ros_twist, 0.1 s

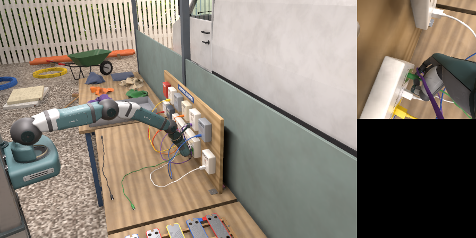R 839 -13 114, 65 47 -59, -18 -66 -73, 1, tips 14 36 106, 18 58 109, 6 45 63. Base. Camera 15 -1228 964, 49 78 -40, 84 -55 -4

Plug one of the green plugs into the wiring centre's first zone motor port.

twist: {linear: {x: -0.024, y: 0.009, z: -0.014}, angular: {x: 0.00, y: 0.00, z: 0.00}}
gripper: {position: 0.000}
thumb: {thumb_x: 0.000, thumb_y: 0.000, thumb_z: 0.000}
index: {index_x: 0.004, index_y: -0.013, index_z: -0.011}
middle: {middle_x: 0.000, middle_y: 0.000, middle_z: -0.011}
cmd_vel: {linear: {x: 0.003, y: 0.000}, angular: {z: -0.01}}
